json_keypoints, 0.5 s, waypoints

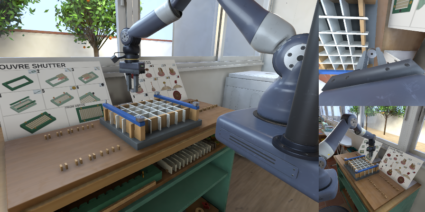R 552 313 151, 0 -1 -100, 83 56 0, 26. Base. Camera -229 542 317, 87 -40 -29, -42 -91 2
{"arm": {"points": [551.9, 314.4, 270.6, 533.1, 300.0, 150.7, 571.4, 326.1, 150.5]}, "base": [0.0, 0.0, 0.000]}

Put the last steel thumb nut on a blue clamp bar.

{"arm": {"points": [515.7, 426.4, 269.8, 513.3, 416.7, 149.8, 519.1, 436.2, 149.9]}}
